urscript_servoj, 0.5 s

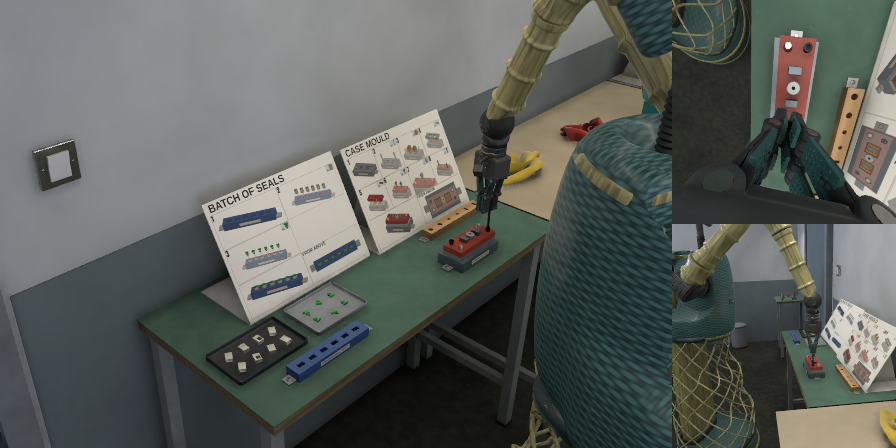R joints 136 -4 3 112 2 -24 83, 687 -172 146, 0 1 -100, 99 16 0, 5. Torso joints 707. Base. Camera -655 904 1058, 78 -37 -50, -43 -90 0
servoj([2.3701, -0.0630, 0.0499, 1.9473, 0.0422, -0.4225, 1.4540])
rq_move(244)
set_torso([0.707])
set_base([0.000, 0.000, 0.0000])

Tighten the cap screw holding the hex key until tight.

servoj([2.3646, -0.1501, -0.0148, 1.9313, 0.2704, -0.4424, 1.7456])
rq_move(178)
set_base([0.000, 0.000, 0.0003])
